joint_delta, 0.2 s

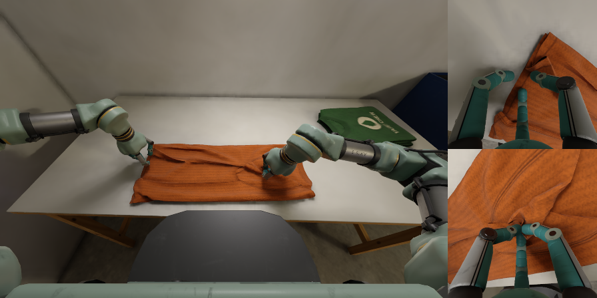R joints 69 48 -76 134 -151 105 22, 430 -164 836, 30 15 -94, -84 -42 -34, 1, tips 0 -9 144, 7 3 144, -8 2 144. L joints 101 57 -115 108 -119 80 -1, 498 325 827, 16 0 -99, 85 -50 14, 32, tips 0 24 147, 21 -12 147, -21 -12 147. Torso joints 286. Base. Head 0 48. Camera 104 1 1320, 67 0 -75, 0 -100 0

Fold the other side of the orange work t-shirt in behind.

R500500500500500500500513t500517489i476488482m523489483 L504510496520498511504501t500500500i500500500m500500500 B500500500 E500500
